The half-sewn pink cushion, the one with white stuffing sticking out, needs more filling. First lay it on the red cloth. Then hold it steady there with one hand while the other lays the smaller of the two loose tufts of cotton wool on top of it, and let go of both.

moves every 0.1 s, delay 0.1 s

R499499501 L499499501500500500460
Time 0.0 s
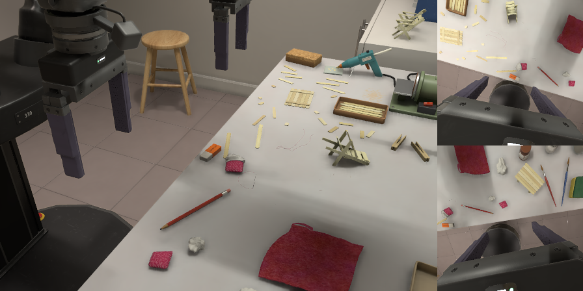C533 R458588372500600500465500406110e384491403 L506586457500600500465500406110e437498502

L499501500499501499460
L500503499498503499460
L500506498496506498500
L501510497494509496460
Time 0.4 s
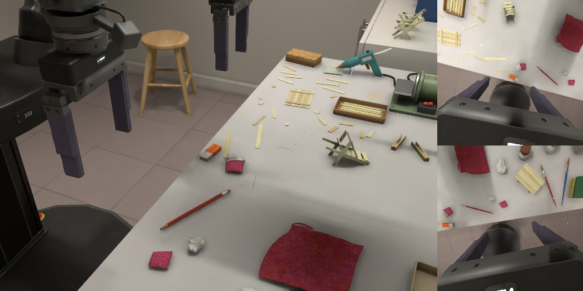C533 R458588372500600500465500406110e384491403 L506588456501600498462498408099e437498502

L501514496492511495462
L501515494491513494500
L502516494490514494500
L501516493490514494500
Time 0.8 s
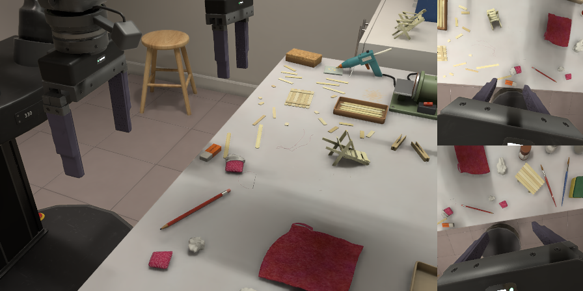C533 R458588372500600500465500406110e384491403 L507595453508598483443490418058e437497509

L501516494490514494500
L501515494490514494500
L501516494490513494500
L500516494490514494500
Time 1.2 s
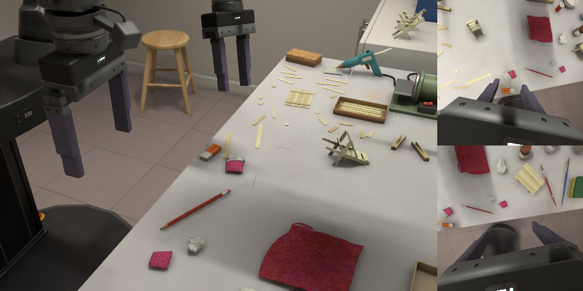C533 R458588372500600500465500406110e384491403 L508602451511594468428486432056e438497514

L500515494490514494500
L500515494490514494500
L500516494490514494500
L500515494490514494500
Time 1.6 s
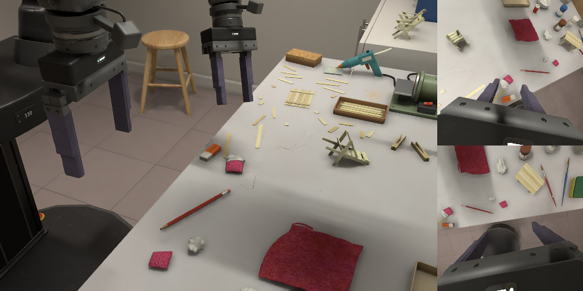C533 R458588372500600500465500406110e384491403 L509610447510586451412484454056e446503522

L500515494490514494500
L500515494490514494500
L499515494490514494500
L499515494490514493500
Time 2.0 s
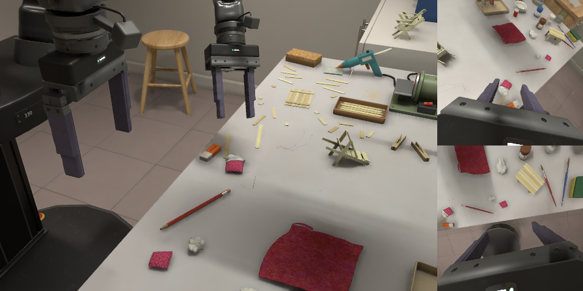C533 R458588372500600500465500406110e384491403 L509617445506578438404487474056e452510529

L499515494490514493500
L499515495490514494500
L499513495491513494500
L499512496492511495500
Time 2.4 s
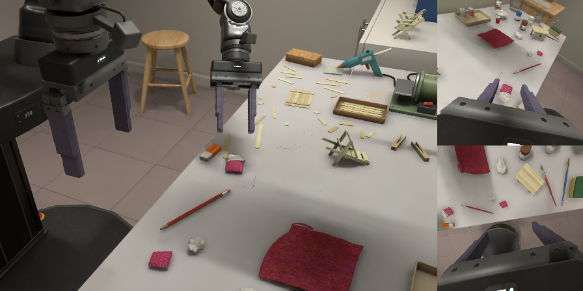C533 R458588372500600500465500406110e384491403 L509624442499568427400494496056e460523537

L498510497493509496500
L498507498495507497500
L499503498
L499501499499501499500
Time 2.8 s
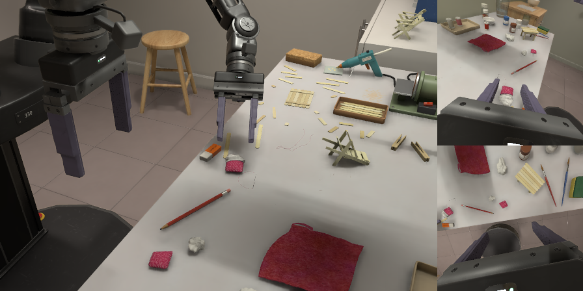C533 R458588372500600500465500406110e384491403 L509628441493562422400500509056e464534541

L499499500
hold
hold
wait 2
L498498500
